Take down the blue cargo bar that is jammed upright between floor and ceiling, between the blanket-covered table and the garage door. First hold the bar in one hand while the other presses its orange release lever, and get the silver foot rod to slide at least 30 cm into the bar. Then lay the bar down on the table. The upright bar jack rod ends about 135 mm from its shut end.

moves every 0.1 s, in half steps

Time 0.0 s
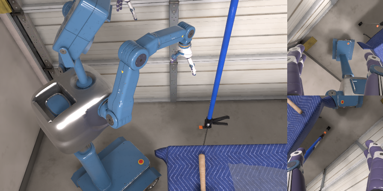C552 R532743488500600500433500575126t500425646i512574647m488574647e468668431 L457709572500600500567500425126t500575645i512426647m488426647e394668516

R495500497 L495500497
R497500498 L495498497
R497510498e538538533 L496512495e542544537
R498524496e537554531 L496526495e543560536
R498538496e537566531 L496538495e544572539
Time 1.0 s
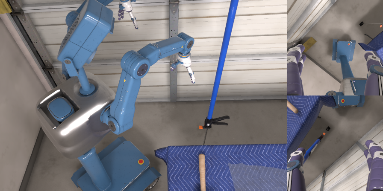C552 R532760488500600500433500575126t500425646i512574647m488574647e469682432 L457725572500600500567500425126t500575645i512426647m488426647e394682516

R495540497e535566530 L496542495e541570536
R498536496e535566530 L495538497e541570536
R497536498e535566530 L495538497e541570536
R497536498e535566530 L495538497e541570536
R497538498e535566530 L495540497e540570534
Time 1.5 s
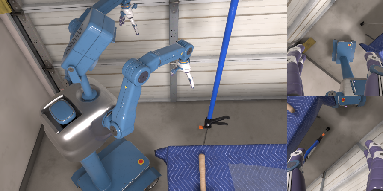C552 R532770488500600500433500574126t500425646i512574647m488574647e468693432 L457736572500600500567500425126t500575645i512426647m488426647e394693516

R498540496e535566530 L495540497e540570534
R498540496e535566530 L496542495e540570534
R497538498e533564529 L498540496e540568534
R497534498e533564529 L496536495e540570534
R497524498e532562528 L495524497e542570537
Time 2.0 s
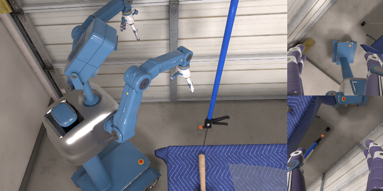C552 R532781488500600500433500574126t500425646i512574647m488574647e469704432 L457746572500600500567500425126t500575645i512426647m488426647e394704516

Re532546528 L495510497e541554536
hold
hold
hold
hold
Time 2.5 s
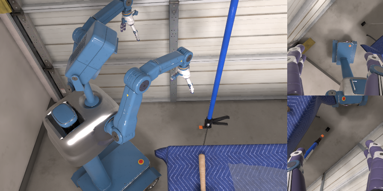C552 R532781488500600500433500575126t500425646i512574647m488574647e468706432 L457747572500600500567500425126t500575645i512426647m488426647e394707517

R502518504501502496500t500504500i500496500m500496500 L511502495500504493500t500496500i500505500m500505500
R509536511502506489500t500512500i500488500m500488500 L527504492497510486500t500488500i500512500m500512500
R519556522504508483500 L545504489497514479500t500488500i500512500m500512500
R523572530506510480500t500510499i500490499m500490499 L561502487496518473500t500490500i500511500m500511500
R525580535510508481500t500507499i500490499m500490499 L566500486494520470500t500493500i500511500m500511500
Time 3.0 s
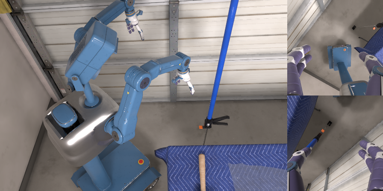C552 R537795494512599503439505579105t500438646i512560647m488560647e469708437 L469747571516599496557488418104t500562646i512440647m488440647e396708517

R524580537513506480500t500506500i500489500m500489500 L568500485495520468500t500494500i500511500m500511500
R521580538517506482500t500506500i500488500m500488500 L567496482495520468500t500494500i500511500m500511500
R520578539518506483500t500506500i500487500m500487500 L566494479496520466500t500494500i500511500m500511500
R521580540518504483500t500507500i500488500m500488500 L569492479496520466500t500493500i500511500m500511500
R520582542520502484500t500508500i500488500m500488500 L569492479496520466500t500492500i500504500m500504500
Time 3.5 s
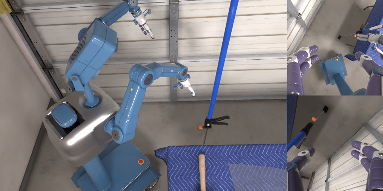C552 R543816505527595516443503582078t500448645i512542646m488542646e473715447 L489745567542590487535471411078t500552646i512457647m488457647e401710519

R520582539521500483500t500509500i500488500m500488500 L568492477496518466500t500491500i500504500m500504500
R521582538520498480500t500509500i500488500m500488500 L566490476496518466500t500491500
R521580538520496480500t500509500i500495500m500495500 L564486472496518466500t500501500i500504500m500504500
R518576534519496482500t500509500i500495500m500495500 L558488474496518466500t500494499i500510499m500510499
R512556525516496487500t500512500i500497500m500497500 L542492480498512474500t500499500i500501500m500501500
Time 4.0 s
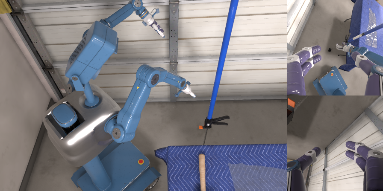C552 R550837516540586531441498581052t500461646i512531647m488531647e480726457 L508742562562575477511462408063t500544646i512463647m488463647e406714521

R504532512511498491500t500508500i500499500m500499500 L522496485498508484500t500489499i500506499m500506499
R501518506507498493500t500505499i500494499m500494499 L509496487499504490500t500499500i500495500m500495500
R499516504506498494500t500504500i500499500m500499500 L506496487499504490500i500496500m500496500
R496512507507498497500t500506499i500495499m500495499 L509498487498504492500
R488520497505500496500t500514497i500491498m500491498 L512500489498504492500
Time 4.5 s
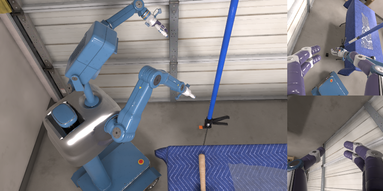C552 R550843518544582537440495580038t500471645i512526646m488526646e483731459 L512741560567569473504461408064t500541646i512460647m488460647e408715522

R493524496504500493500t500501500i500501500m500501500 L511500491500504493500
R505520503504500493500 L508496488501504491500
R515530517508500491500t500494502 L519494482498508484500
R515554522519498486500i500503501m500503501 L539494473498514474500
R511576517524498482500 L553498468498518470500
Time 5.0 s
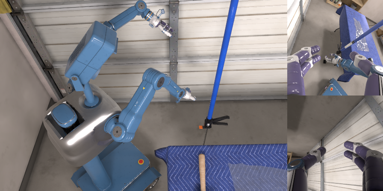C552 R553853522550574546439492579040t500471645i512528646m488528646e487739463 L521740556574558467490461408065t500542646i512460647m488460647e411718523

R509582511527502482500 L555498464498518467500
R509580501527506482500 L551500459498518467500
R509574489527510482500 L545504458498518467500
R511572476525514480500 L541508453498520467500
R513568466520518480500 L537514450498520467500
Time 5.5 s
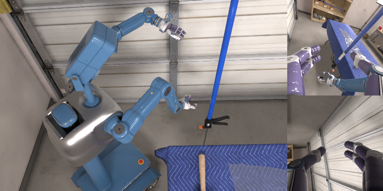C552 R558873521564553555444484581040t500471646i512528647m488528647e496763467 L536740547581536453464466413065t500542646i512460647m488460647e419725524

R511568450518520480500 L535522447496522469500
R512562438514522478500 L529526445496522469500
R510556430511522476500 L521528442496522469500
R506554422507522476500 L515532438496522469500
R502548417504522476500 L509534436495522471500
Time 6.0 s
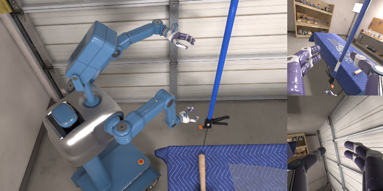C552 R561889504583533546457485589040t500471646i512528647m488528647e500787465 L546746533576512436439479423065t500542646i512460647m488460647e428736524

R498542415501522477500 L501538436495522471500
R495538413498520474500 L495542435493522471500
R492534411495520475500 L490542436493520471500
R492528418493520478500 L486540441493518474500
R490520429493516481500 L483536450493516478500
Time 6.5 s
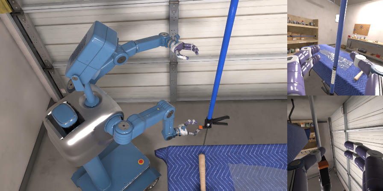C552 R561898482594516529471496596040t500471646i512528647m488528647e500806460 L547753519564490424423495436065t500542646i512460647m488460647e435746523

R489514445495512485500 L480530458494512484500
R491508458497510491500 L478524469495508489500
R495502475497506493500 L479518477496506495500
R496500488
L485512490
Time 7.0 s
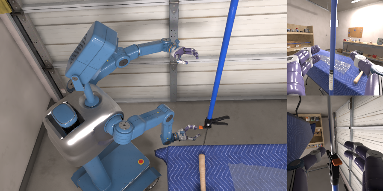C552 R560900474597510524476500597040t500471646i512528647m488528647e499813457 L546756515558483420419501441065t500542646i512460647m488460647e438751522

hold
hold
L485506490499500502500
hold
R497494498
hold
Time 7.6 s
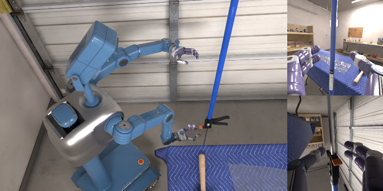C552 R560900474597510524476500597040t500471646i512528647m488528647e499812457 L547756515558483420419501441065t500542646i512460647m488460647e438752522

L482506491
R498498496
hold
R501496496t500502500i500498500m500498500
R515494495500492500500t500507499i500495499m500495499
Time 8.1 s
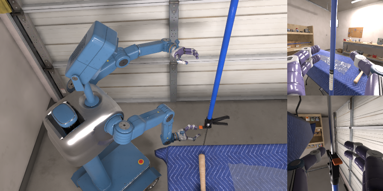C552 R560900474597510524476500597040t500471646i512528647m488528647e499812457 L546756515558483420419501441065t500542646i512460647m488460647e438751522

R528490494500482500500t500505500i500495500m500495500
R536488493500478500500t500508498i500493499m500493499
R536490493500478500500t500500501i500500501m500500501
R537490495500478500500t500499500i500500501m500500501
R537490498500478500500t500503501i500496500m500496500
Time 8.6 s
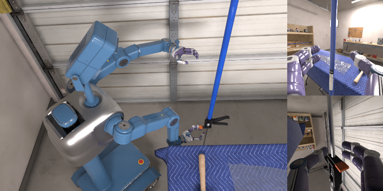C552 R569898474591510541459500591029t500477645i512523647m488523647e506811448 L546756515558483420419501441065t500542646i512460647m488460647e438751522

R535490501500480500500t500506499i500495499m500495499
R529492503500484500500t500504500i500495499m500495499
R522492503500490500500t500507497i500493498m500493498
R514494500500492500500t500500501i500499500m500499500
R506494499t500506498i500496499m500496499
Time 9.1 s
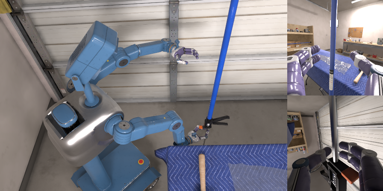C552 R577896475585510552448500585015t500484644i512516645m488516645e510810442 L546756515558483420419501441065t500542646i512460647m488460647e438751522

Rt500497501i500502501m500502501
Rt500497501
Rt500501501i500497501m500497501
Rt500503501
Rt500504500
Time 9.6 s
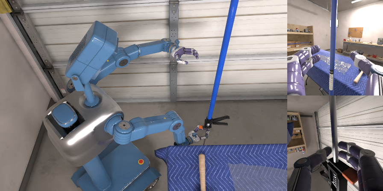C552 R577896475585510552447500585012t500485645i512514647m488514647e510810442 L546756515558483420419501441065t500542646i512460647m488460647e438751522

Rt500504500i500495500m500495500
Rt500505500i500495500m500495500
Rt500500501i500499500m500499500
Rt500508496i500493497m500493497
Rt500516492i500487494m500487494
Rt500521488i500483491m500483491
Ri500483492m500484492
Rt500520489i500483492m500483492
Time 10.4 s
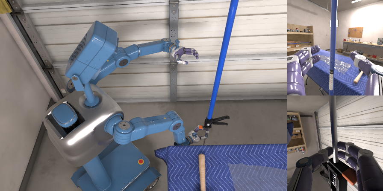C552 R577896475585510552447500585006t500488645i512511646m488511646e510810442 L546756515558483420419501441065t500542646i512460647m488460647e438751522

Rt500520490
hold
R497498498499500502500
R497498498497500505500
R497500498493500510500
R497500498491500513500
R497498498490500515500
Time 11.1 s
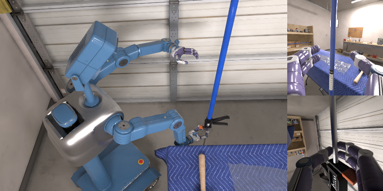C552 R577896475584517552447500585006t500488645i512511646m488511646e512806442 L546756515558483420419501441065t500542646i512460647m488460647e438751522

R497498498491500518500
R499498497490500519500
R499498497490500519500
R499498497491500518500
R501498498493502514500
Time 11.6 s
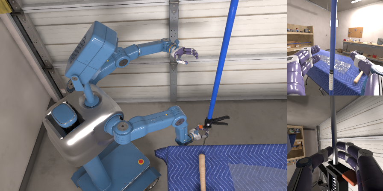C552 R576896475580533550447501585006t500488645i512510646m488511646e515797441 L546756515558483420419501441065t500542646i512460647m488460647e438751522

hold
R500492500501500503500
R496494499506500499500
R494494498508500496500
R494494498507500493500t500521489i500487495
